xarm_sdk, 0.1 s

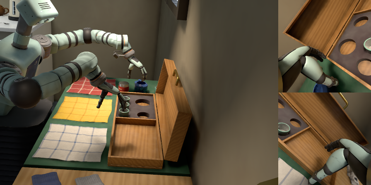R 529 -221 934, 0 0 -100, 100 0 0, 81, tips 13 -10 103, 18 89 104, 3 90 105. L 630 205 902, -1 0 -100, -95 32 1, 63, tips 13 -1 105, 18 -77 106, 3 -77 105. Base. Camera 590 -1326 1483, 4 92 -40, 100 -1 8
right.set_servo_cartesian([528.9, -221.3, 934.1, -179.8, -0.1, 90.0])
right.set_gripper_position(850)
right.move_thumb(12.6, -10.3, 103.3)
right.move_index(17.8, 89.0, 104.3)
right.move_middle(3.4, 89.6, 105.3)
left.set_servo_cartesian([629.9, 205.1, 901.9, 179.6, -0.1, -108.6])
left.set_gripper_position(668)
left.move_thumb(12.9, -1.3, 104.8)
left.move_index(17.9, -77.2, 105.8)
left.move_middle(3.1, -77.3, 105.5)
base.move(0.0, 0.0, 0.0)

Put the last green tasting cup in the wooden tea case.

right.set_servo_cartesian([529.0, -221.6, 934.1, -179.8, -0.1, 90.0])
left.set_servo_cartesian([642.1, 221.4, 902.2, 180.1, -0.1, -101.6])
left.set_gripper_position(666)
left.move_thumb(13.0, -1.2, 104.8)
left.move_index(17.9, -77.4, 105.7)
left.move_middle(3.2, -77.1, 105.5)
base.move(0.1, 0.1, 0.0)
